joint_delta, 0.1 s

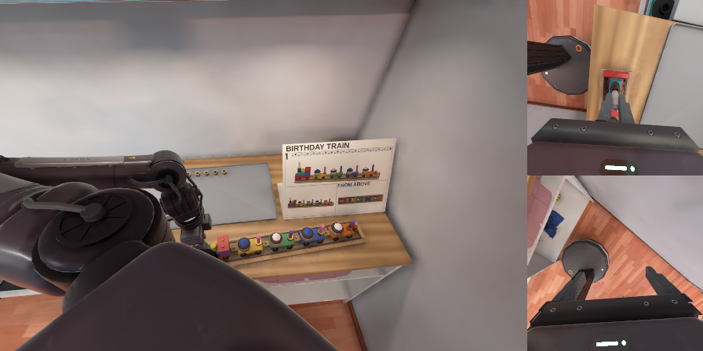R joints 26 121 -29 144 -68 17 133, 264 -361 272, 0 0 -100, 0 -100 0, 110. L joints 83 120 -112 143 -69 -20 -109, 178 369 140, 0 0 -100, 61 79 0, 11. Torso joints 771. Base. Head 42 48. Camera 110 53 721, 49 45 -74, 67 -74 0

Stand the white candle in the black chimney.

L499502500498501501496496 B500500500
